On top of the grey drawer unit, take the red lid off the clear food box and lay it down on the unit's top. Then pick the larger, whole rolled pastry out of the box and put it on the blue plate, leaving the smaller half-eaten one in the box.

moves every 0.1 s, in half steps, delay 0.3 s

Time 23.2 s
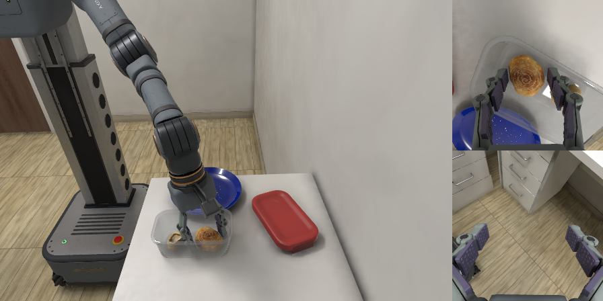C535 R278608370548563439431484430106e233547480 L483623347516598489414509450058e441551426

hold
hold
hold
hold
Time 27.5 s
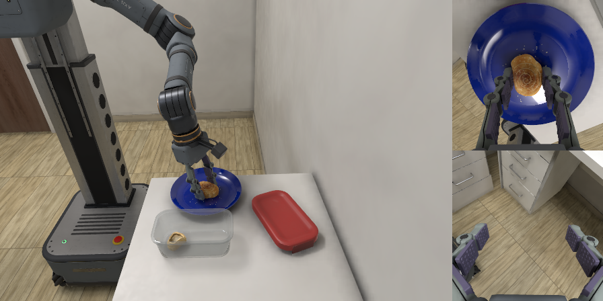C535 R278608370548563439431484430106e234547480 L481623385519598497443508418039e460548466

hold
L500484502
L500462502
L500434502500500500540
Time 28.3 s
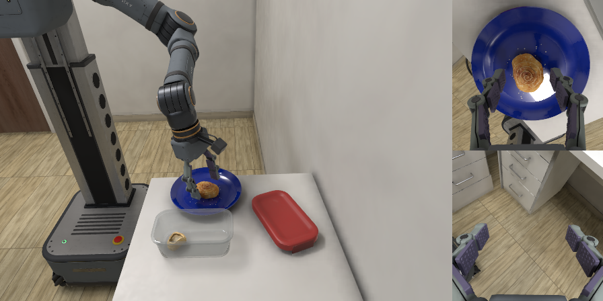C535 R278608370548563439431484430106e234547480 L481619385519598497443508418065e463545466

L498462502
hold
L498492502
hold
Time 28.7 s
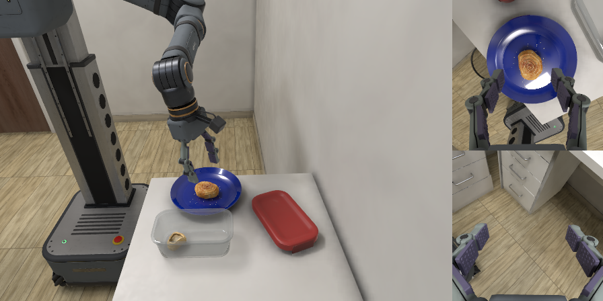C535 R278608370548563439431484430106e234547480 L481606385519598497443509418073e470531466

hold
hold
hold
hold
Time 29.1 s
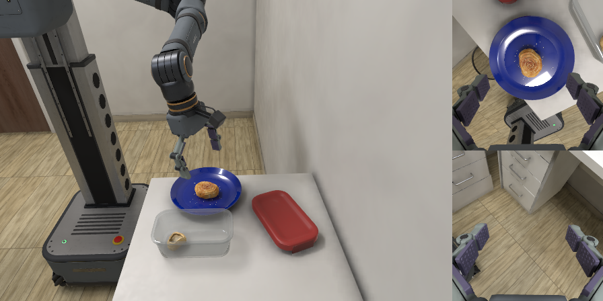C535 R278608370548563439431484430106e234547480 L481604385519598497443508418105e471528466

hold
hold
hold
hold
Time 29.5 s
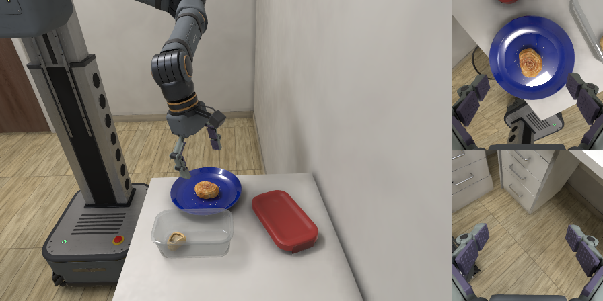C535 R278608370548563439431484430106e234547480 L481604385519598497443509418105e471528466

hold
hold
hold
hold
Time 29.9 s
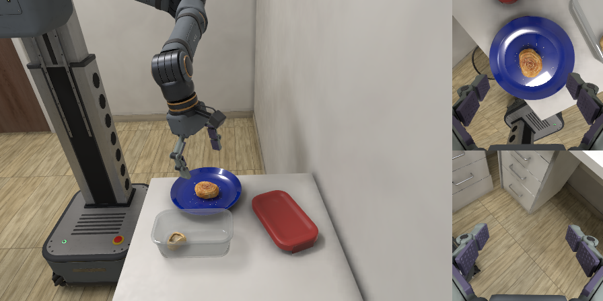C535 R278608370548563439431484430106e234547480 L481604385519598497443509418105e471528466

done
